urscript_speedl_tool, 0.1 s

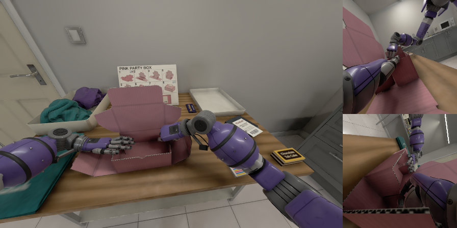R -20 415 368, -15 86 50, -99 -8 -15, 0, tips 17 38 106, 19 52 107, 7 45 63, -10 43 55. L -243 453 290, 50 86 -12, -85 47 -24, 26, tips 53 -105 73, 26 -140 101, 5 -153 102, -19 -145 94. Base. Camera 463, 0 59 81, 100 0 0

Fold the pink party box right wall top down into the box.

speedl(in_tool([0.000, 0.000, 0.000, 0.00, 0.00, 0.00]), a=5) # right
rq_move(255) # right
set_thumb([-0.020, -0.061, 0.020]) # right
set_index([-0.011, 0.070, 0.040]) # right
set_middle([0.000, 0.000, 0.000]) # right
set_ring([0.000, 0.000, 0.000]) # right
speedl(in_tool([0.000, 0.000, 0.000, 0.00, 0.00, 0.00]), a=5) # left
rq_move(173) # left
set_thumb([0.000, 0.000, 0.000]) # left
set_index([0.000, 0.000, 0.000]) # left
set_middle([0.000, 0.000, 0.000]) # left
set_ring([0.000, 0.000, 0.000]) # left
set_base([0.000, 0.000, 0.00])
